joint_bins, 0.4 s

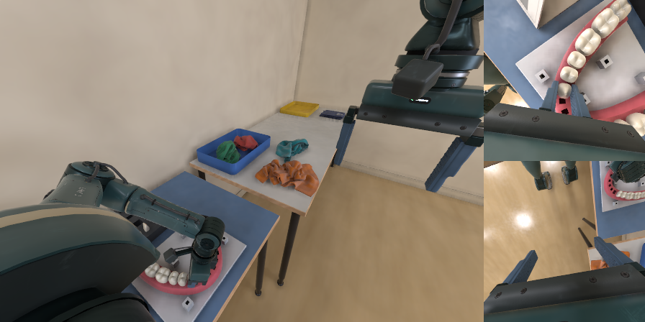R joints 125 11 -94 80 -56 98 -110, 416 6 493, 0 0 -100, 0 100 0, 110. L joints 58 69 -100 124 62 -85 15, 238 330 68, -24 25 -94, 73 68 -1, 24. Torso joints 435. Base. Camera 102 52 646, 70 49 -52, 58 -82 0

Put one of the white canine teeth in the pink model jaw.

128 128 128 129 128 128 128 255 128 129 128 129 128 129 128 80 128 128 128 128
